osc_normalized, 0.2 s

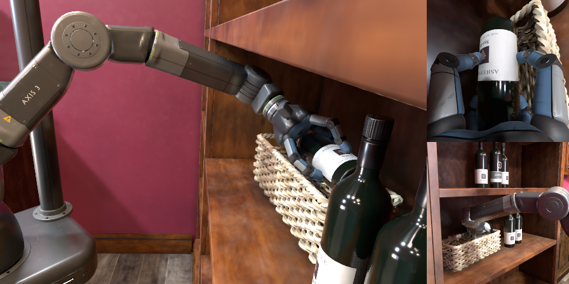R 481 506 1058, 87 -6 -48, -46 22 -86, 75, tips 0 -45 146, 49 3 146, 2 46 146, -43 0 146. Camera 675 -79 1287, -62 71 -33, 74 67 5

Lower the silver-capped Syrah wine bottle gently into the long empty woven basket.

[-0.006, -0.010, -0.065, -0.187, 0.102, 0.017, 0.20, 0.000, 0.000, 0.000, 0.006, -0.006, 0.006, -0.008, 0.002, 0.000, 0.000, 0.000, 0.000]
